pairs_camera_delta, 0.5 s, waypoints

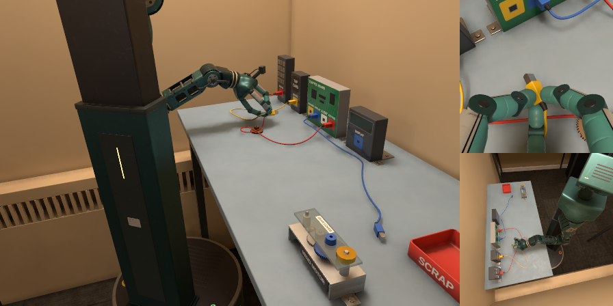R 134 -153 1214, 70 68 20, -55 70 -46, 8, tips 0 -9 151, 12 7 153, -12 7 153. Base. Camera 461, -6 -89 -44

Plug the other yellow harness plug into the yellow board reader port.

position x=+66 y=+3 z=-6 rotation rx=-35.0 ry=+4.5 rz=-9.0 grip=-8 thumb thumb_x=+0 thumb_y=+3 thumb_z=-2 index index_x=-8 index_y=-4 index_z=-4 middle middle_x=+8 middle_y=-4 middle_z=-4 | base forward=+0 left=+0 turn_left=+0.0
